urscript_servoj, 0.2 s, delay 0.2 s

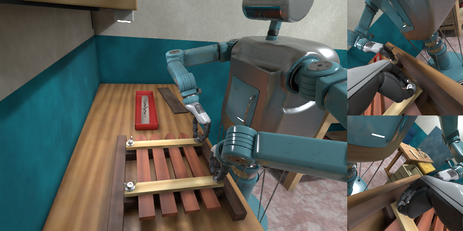R joints 85 18 -94 108 92 -53 -28, 331 60 89, 0 -1 -100, -39 92 -1, 13, tips 13 32 124, 21 58 124, 4 64 125. L joints 72 78 -80 118 113 -62 -72, 346 270 87, 0 -1 -100, 17 98 -1, 15, tips 17 -32 124, 21 -63 125, 4 -61 124. Torso joints 284. Base. Camera 614 654 520, -24 -85 -47, -97 23 8
servoj([1.4772, 0.3159, -1.6401, 1.8765, 1.5981, -0.9227, -0.4973]) # right
rq_move(219) # right
set_thumb([0.013, 0.032, 0.124]) # right
set_index([0.021, 0.058, 0.124]) # right
set_middle([0.004, 0.064, 0.125]) # right
servoj([1.2528, 1.3534, -1.4047, 2.0567, 1.9767, -1.0809, -1.2514]) # left
rq_move(214) # left
set_thumb([0.017, -0.032, 0.124]) # left
set_index([0.021, -0.063, 0.125]) # left
set_middle([0.004, -0.061, 0.124]) # left
set_torso([0.284])
set_base([0.000, 0.000, 0.0000])

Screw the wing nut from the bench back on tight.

servoj([1.4394, 0.3600, -1.6667, 2.1190, 0.9477, -0.9599, 0.5110]) # right
rq_move(218) # right
set_thumb([0.016, 0.033, 0.124]) # right
set_index([0.021, 0.061, 0.125]) # right
set_middle([0.004, 0.062, 0.125]) # right
servoj([1.3099, 1.1735, -1.4101, 1.9264, 2.0070, -1.4146, -1.6116]) # left
rq_move(254) # left
set_thumb([0.016, -0.040, 0.122]) # left
set_index([0.021, -0.058, 0.123]) # left
set_middle([0.004, -0.062, 0.124]) # left
set_base([0.000, 0.000, -0.0001])
